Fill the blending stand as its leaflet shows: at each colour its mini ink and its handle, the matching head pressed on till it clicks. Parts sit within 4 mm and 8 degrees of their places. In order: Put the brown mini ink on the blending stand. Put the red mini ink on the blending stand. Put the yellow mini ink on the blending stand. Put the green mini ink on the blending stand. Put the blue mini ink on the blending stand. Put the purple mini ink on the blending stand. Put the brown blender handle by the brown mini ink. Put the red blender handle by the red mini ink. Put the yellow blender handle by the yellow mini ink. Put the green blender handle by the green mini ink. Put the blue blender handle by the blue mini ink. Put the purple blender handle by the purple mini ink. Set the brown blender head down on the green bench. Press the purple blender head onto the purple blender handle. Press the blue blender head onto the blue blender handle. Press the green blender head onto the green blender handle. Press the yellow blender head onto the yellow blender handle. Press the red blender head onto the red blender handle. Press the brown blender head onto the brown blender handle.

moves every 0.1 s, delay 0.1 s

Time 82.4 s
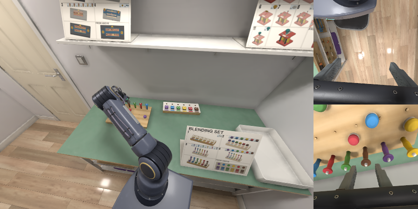C546 R432673426516588545406499534042e445581337 L410628211500600500461500408110e461538159 E433546

hold
hold
R501505502
R502511505499500500500
R503516508
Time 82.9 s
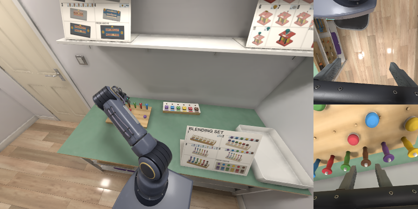C546 R432675427516588544406500534042e445583338 L410628211500600500461500408110e461538159 E433546

R504517509
R503514507
R503509504
R501503502500499500500
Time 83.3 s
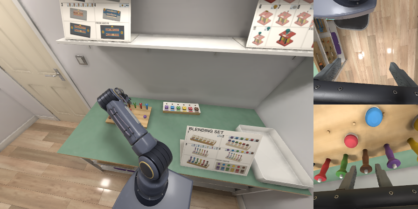C546 R433681431516588544406500534042e445588341 L410628211500600500461500408110e461538159 E433546

hold
hold
R501499499500500500474
hold
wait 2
